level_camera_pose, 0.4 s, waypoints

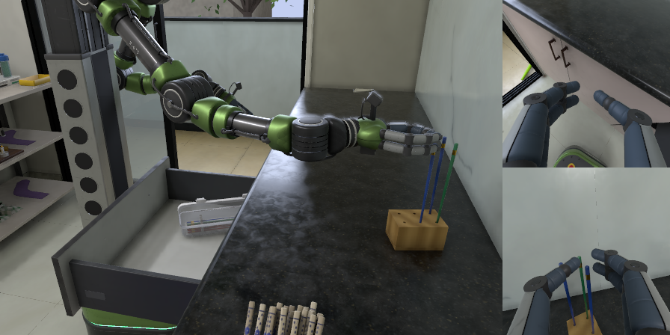R 347 275 723, 92 -2 -39, -39 1 -92, 17, tips 0 -17 146, 12 16 147, -12 17 147. L -12 480 1533, 72 64 27, 35 0 -94, 20, tips 0 20 145, 12 -18 147, -12 -18 147. Base. Camera 727, 0 42 91, 100 1 0
R587569431592498461461501408017t500500500i500500500m500500500 L497620633572564527535500406020t500500500i500500500m500500500 B500500500

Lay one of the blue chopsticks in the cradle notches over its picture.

R587576431592498461461501408017
